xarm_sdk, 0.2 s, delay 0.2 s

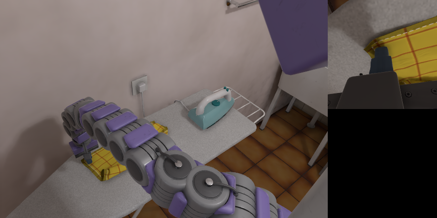R 668 207 898, 1 1 -100, 0 -100 -1, 0. Base. Camera -17 325 1782, 59 -43 -68, -58 -81 1
arm.set_servo_cartesian([667.9, 206.5, 898.3, -179.7, -0.4, 0.2])
arm.set_gripper_position(0)
base.move(0.0, 0.0, 0.0)

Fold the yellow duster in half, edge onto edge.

arm.set_servo_cartesian([651.0, 196.7, 970.2, -179.8, -0.1, 0.4])
arm.set_gripper_position(136)
base.move(0.1, -0.1, 0.0)
